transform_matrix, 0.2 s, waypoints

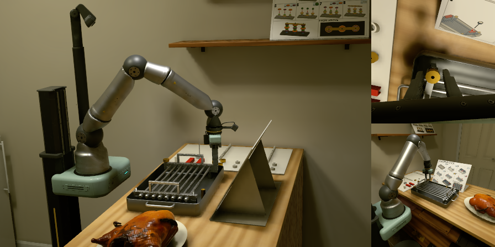R 564 112 84, 0 -1 -100, 33 -94 1, 36. Base. Camera 1052 -1711 690, -31 92 -23, 95 31 -4
matrix: 0.944 0.329 0.004 0.564 0.329 -0.944 -0.005 0.112 0.002 0.006 -1.000 0.084; gripper: 0.036
base: 0.000 0.000 0.000

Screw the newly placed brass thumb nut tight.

matrix: 0.702 0.712 0.006 0.564 0.712 -0.702 -0.004 0.112 0.002 0.007 -1.000 0.084
